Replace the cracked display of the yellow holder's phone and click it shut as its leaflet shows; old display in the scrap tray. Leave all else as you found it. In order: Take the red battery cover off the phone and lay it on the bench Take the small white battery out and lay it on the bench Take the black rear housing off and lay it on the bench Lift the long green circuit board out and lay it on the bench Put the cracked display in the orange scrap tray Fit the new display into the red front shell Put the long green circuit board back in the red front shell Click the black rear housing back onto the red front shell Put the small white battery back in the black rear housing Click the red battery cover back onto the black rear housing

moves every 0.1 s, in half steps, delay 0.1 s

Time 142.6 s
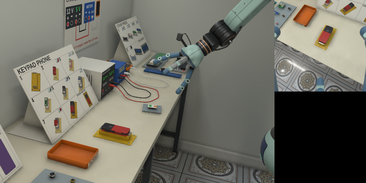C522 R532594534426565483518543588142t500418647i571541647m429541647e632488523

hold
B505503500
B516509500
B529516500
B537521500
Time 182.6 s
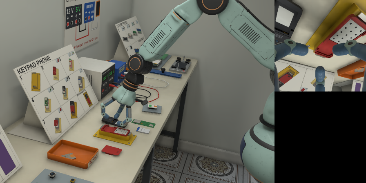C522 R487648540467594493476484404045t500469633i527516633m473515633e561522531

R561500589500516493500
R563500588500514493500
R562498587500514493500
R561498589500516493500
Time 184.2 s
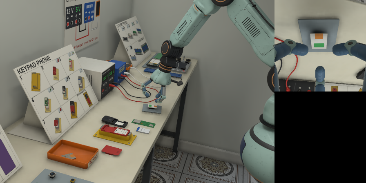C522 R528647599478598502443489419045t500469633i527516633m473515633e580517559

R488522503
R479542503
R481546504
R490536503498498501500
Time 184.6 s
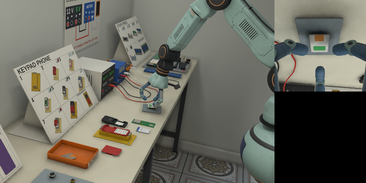C522 R525653599479598502443489419045t500469633i527516633m473515633e577521561

R498520501
R500506500500500500500
hold
hold
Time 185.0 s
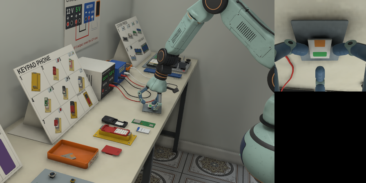C522 R525657599479598501443489418045t500469633i527516633m473515633e575525563

hold
Rt500503500i495497500m504498500
hold
Rt500505500m504498500
Rt500504499i498499499m503499499
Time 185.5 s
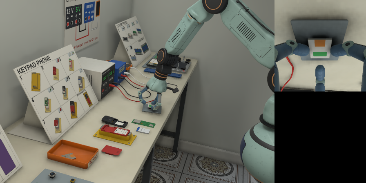C522 R525657599479598501443489418039t500472633i523513633m476513633e575525562

Rt500505498i496498497m504498498
Ri496497497
R500498500i496496497
R500496500i496495498m502499499
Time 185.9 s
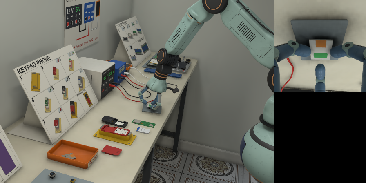C522 R525657599479598501443489418034t500474633i522515632m480512631e575525562

R500490500
R500484500t500504498
R500486500i497495498
hold
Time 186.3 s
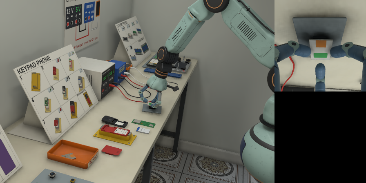C522 R525654600479598501444489418033t500474633i522515633m482511630e575524562

hold
Rt500503499i498496498m499500501
Rm498501501
R495492491t500502499i499496499
R484478477500502500500i499497499m498501501
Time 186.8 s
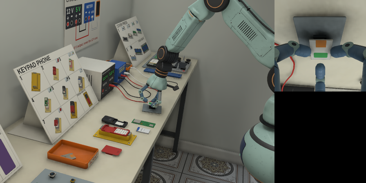C522 R525654600479598501443489418033t500474633i522515633m481511631e576523562

R468476454502504499500
R453486430502506499500
R443494418502508499500
R440498412502508499500i498496499m501500500
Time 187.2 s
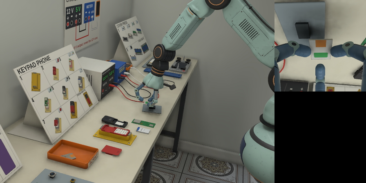C522 R518650590479598503441490420035t500474633i523514633m479512632e574520555

R439500411502508499500
R439500411500508500500i497496498
R439500411500508500500
R439500411502508499500i497497498
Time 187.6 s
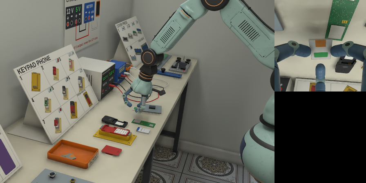C522 R505650571480598505436491423035t500474633i523514633m480512632e567520544

R440500412502508499500
R440500412500508500500
R441500410500508500500
R440500412502508499500
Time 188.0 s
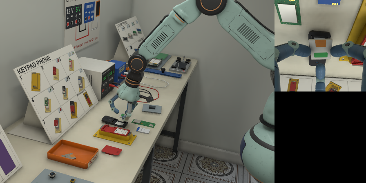C522 R492650552482598508432493427035t500474633i523514633m480512632e560524533

R448506422502508499500
R459516441500506500500
R474516464
R490508487
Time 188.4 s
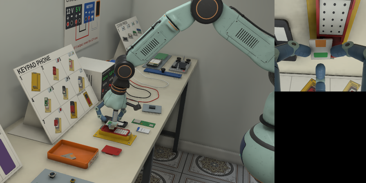C522 R480651536483598510428495431035t500474633i523514633m480512632e554530524

R498500497
hold
hold
R498504501498502501500
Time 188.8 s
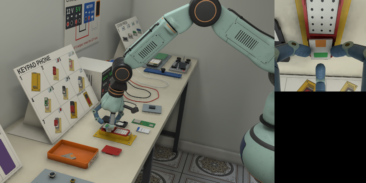C522 R479652534483598510428494431035t500474633i523514633m480512632e553531523

R499508503498504501500
R501508502
R500506500
R501504497
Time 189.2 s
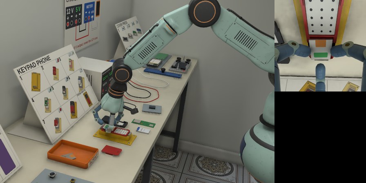C522 R479653534483598509426493433035t500474633i523514633m480512632e553532523

R502502496
R502504499494500497500
R498506501487500494500i498498499
R498504501490500494500t500501500i499499500
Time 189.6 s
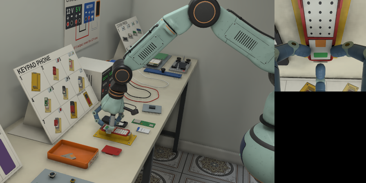C522 R479654533483598508426493433035t500474633i523514633m480512632e553532524

Rt500499500i501501500m499501500
Rt500497500i503502500m497502500
Rt500496500i504502500m496502500
Ri502501500
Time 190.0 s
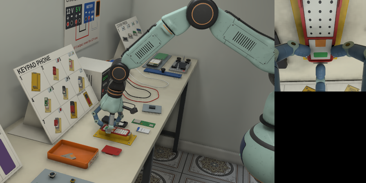C522 R479655533486599503426492433037t500473633i524515633m479513632e552534525

hold
Rt500498500
hold
Ri498498499
R500502500t500502500i495496498m503498499
Rt500503499i494496497m504497498
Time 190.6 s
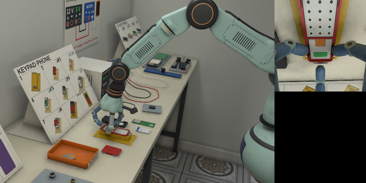C522 R479655533486599503426491433043t500469632i525516633m476514632e552534525

Rt500501501i502501501m497501501
Rt500499501
Ri504501501
R501498502
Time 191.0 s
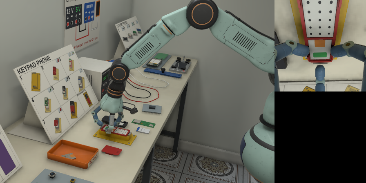C522 R479655533486599503426492433041t500471632i524515632m476514632e552534525

R501482502i501500500
R505466504t500502500m501500500
R521474520t500504499i496498499m504498499
R542494540499500498500t500502500i498499500m502499500
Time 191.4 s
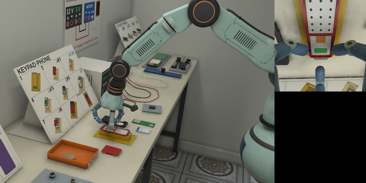C522 R480651534486599503426491433044t500470633i526515633m474515632e553531525

R558506556t500502499i497499499m502499499
R566506566501500497500t500499500i500500501m500500501
R569506567
R570506566500498496500
